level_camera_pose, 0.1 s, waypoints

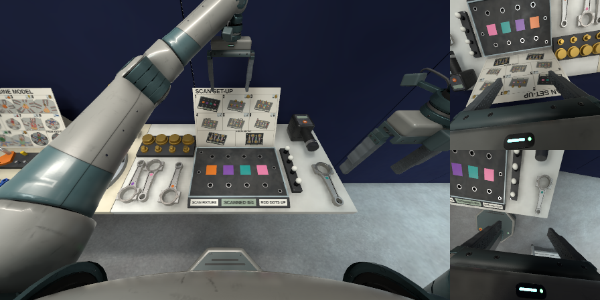R 386 334 217, 0 100 0, 100 0 0, 128. L 19 305 585, 0 100 0, -100 0 0, 128. Base. Head 0 50. Camera 602, 0 77 64, 100 0 0
R597584304500600500600500500128 L505576396500600500400500500128 B500500500 E500500

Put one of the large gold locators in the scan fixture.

L504577396500600500400500500088 E499500
